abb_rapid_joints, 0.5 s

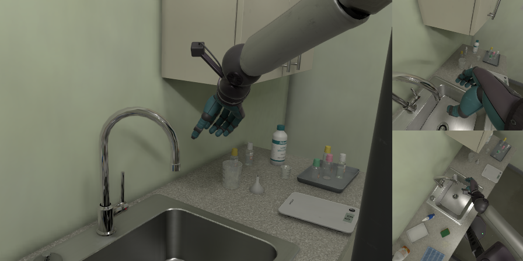R joints -75 45 11 73 -53 23 104, 174 715 1235, -27 46 -85, 87 49 -2, 62, tips 15 8 125, 21 85 126, 4 85 125, -12 86 122, -27 88 109. Torso joints 910. Camera -319 47 1477, 55 78 -28, 82 -57 4
MoveAbsJ [-75.2,45.5,11.3,73.5,-53.2,23.4,104.3], vmax, fine, tool0;
g_MoveTo 61.5;
Set_thumb [14.7,8.4,124.5];
Set_index [21.0,84.8,125.7];
Set_middle [4.0,85.1,125.2];
Set_ring [-12.5,86.3,121.8];
Set_little [-27.4,87.6,109.1];
Set_torso [910.3];

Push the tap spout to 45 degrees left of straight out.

MoveAbsJ [-77.5,50.8,9.5,68.0,-54.5,20.5,106.1], vmax, fine, tool0;
g_MoveTo 62.0;
Set_thumb [14.5,8.2,124.5];
Set_index [21.0,85.0,125.7];
Set_middle [4.0,85.8,125.4];
Set_ring [-12.5,86.1,121.8];
Set_little [-27.5,87.5,109.0];
